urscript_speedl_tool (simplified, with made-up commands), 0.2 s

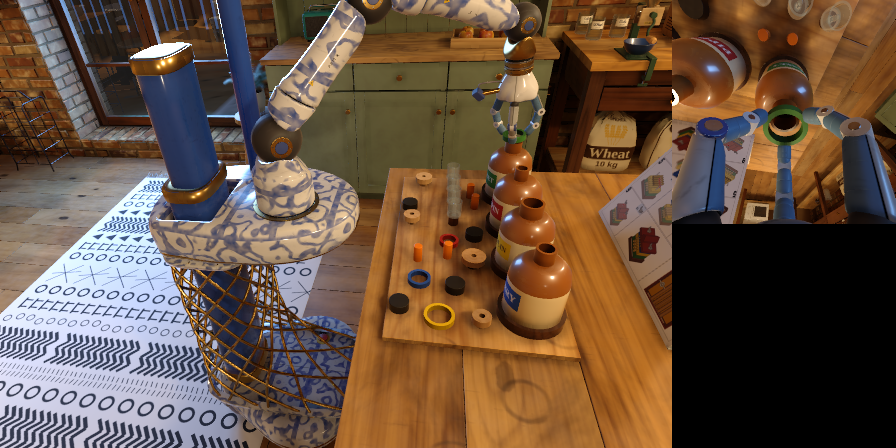R 397 460 979, 11 99 2, 42 -7 91, 47, tips 0 -29 146, 28 16 146, -28 17 146. Base. Camera 657, -4 58 81, 100 8 0

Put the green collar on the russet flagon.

speedl(in_tool([0.002, -0.002, 0.010, 0.00, 0.00, 0.00]), a=5)
rq_move(198)
set_thumb([0.000, 0.000, 0.000])
set_index([0.000, 0.000, 0.000])
set_middle([0.000, 0.000, 0.000])
set_base([0.000, 0.000, 0.00])
